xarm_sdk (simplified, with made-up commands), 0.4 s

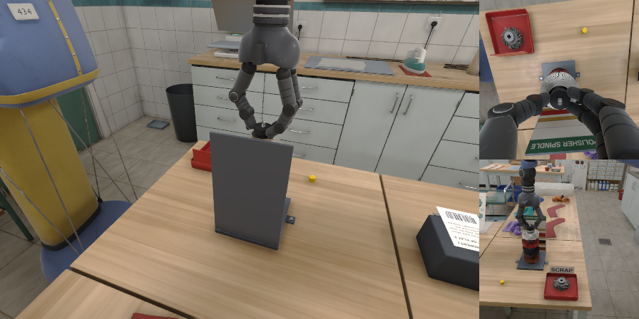R 898 -263 250, 0 -1 -100, 96 -27 0, 28, tips 0 -27 176, 15 23 177, -15 25 178. Camera 951 -726 460, -18 82 -54, 97 22 1
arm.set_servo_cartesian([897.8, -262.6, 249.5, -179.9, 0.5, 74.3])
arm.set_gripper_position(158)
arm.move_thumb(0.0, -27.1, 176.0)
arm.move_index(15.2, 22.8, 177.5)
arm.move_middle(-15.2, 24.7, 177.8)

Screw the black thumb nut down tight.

arm.set_servo_cartesian([897.8, -264.4, 248.8, -179.6, 0.0, 106.4])
arm.set_gripper_position(206)
arm.move_thumb(0.0, -31.2, 176.1)
arm.move_index(15.2, 27.5, 177.4)
arm.move_middle(-15.2, 29.1, 177.7)
